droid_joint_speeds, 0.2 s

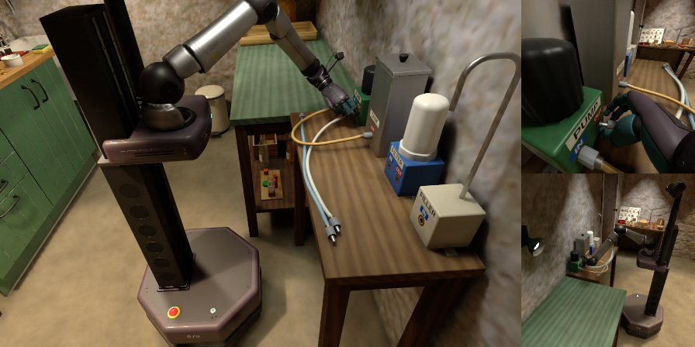R joints -32 66 11 70 105 -70 -2, 653 235 848, 61 -4 -79, 9 -99 11, 18, tips 16 33 124, 21 72 125, 3 60 126, -10 43 56, -22 42 51. Torso joints 680. Base. Camera 333 -790 1402, -3 78 -62, 100 -2 -7

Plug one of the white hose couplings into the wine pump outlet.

[0.00, -0.11, -0.04, 0.34, -0.23, 0.27, 0.11, 0.97, 0.000, 0.000, 0.000, 0.000, 0.000, 0.000, 0.000, 0.000, 0.000, 0.000, 0.000, 0.000, 0.000, 0.000, 0.000, 0.000, 0.000, 0.000, 0.00]
